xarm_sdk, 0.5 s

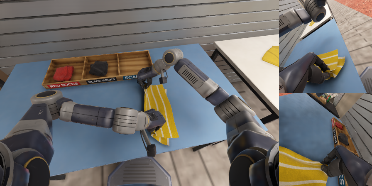R 516 -27 849, 0 -1 -100, 18 98 -1, 0, tips 16 37 124, 21 49 125, 6 49 125, -12 47 122, -28 49 109. L 279 -67 846, 0 -1 -100, -50 87 0, 0, tips 14 -37 125, 22 -50 126, 7 -49 127, -13 -47 122, -27 -49 110. Base. Head 0 55. Camera 106 0 1377, 57 0 -82, 0 -100 0
right.set_servo_cartesian([515.6, -26.5, 849.0, -179.5, 0.1, 169.8])
right.set_gripper_position(0)
right.move_thumb(15.8, 37.2, 124.3)
right.move_index(21.2, 49.0, 125.2)
right.move_middle(5.6, 49.1, 125.3)
right.move_ring(-12.5, 46.7, 121.7)
right.move_little(-27.8, 49.4, 109.4)
left.set_servo_cartesian([278.8, -66.9, 846.2, -179.7, -0.4, -150.2])
left.set_gripper_position(0)
left.move_thumb(14.4, -36.6, 124.9)
left.move_index(21.5, -50.2, 125.6)
left.move_middle(6.7, -49.4, 126.7)
left.move_ring(-12.6, -46.9, 121.5)
left.move_little(-27.1, -49.2, 109.6)
base.move(0.0, 0.0, 0.0)
head.move(0.0, 55.1)

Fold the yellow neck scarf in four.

right.set_servo_cartesian([510.7, 6.0, 826.7, -180.0, 0.0, 169.8])
right.move_thumb(19.4, 72.4, 106.6)
right.move_index(18.5, 28.4, 115.0)
right.move_middle(5.2, 40.1, 120.4)
right.move_ring(-12.5, 47.4, 121.7)
right.move_little(-27.7, 50.1, 109.4)
left.set_servo_cartesian([273.9, -37.3, 824.3, -180.0, -0.4, -150.2])
left.move_thumb(19.7, -74.2, 105.6)
left.move_index(18.6, -28.9, 114.8)
left.move_middle(5.0, -37.4, 119.6)
left.move_ring(-12.6, -47.6, 121.6)
left.move_little(-27.0, -49.1, 109.5)
